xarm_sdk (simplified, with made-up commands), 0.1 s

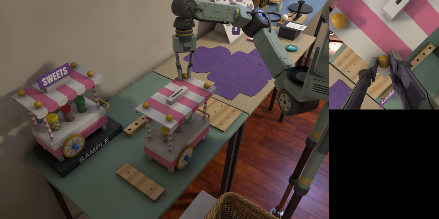R 642 118 303, -11 18 -98, 84 55 0, 23. Base. Camera 237 963 936, 38 -65 -66, -87 -49 -3
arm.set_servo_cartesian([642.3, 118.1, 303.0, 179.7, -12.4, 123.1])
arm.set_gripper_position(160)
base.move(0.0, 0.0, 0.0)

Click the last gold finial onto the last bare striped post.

arm.set_servo_cartesian([642.8, 117.9, 302.5, 180.1, -12.1, 123.0])
arm.set_gripper_position(247)
base.move(-0.1, 0.1, 0.0)
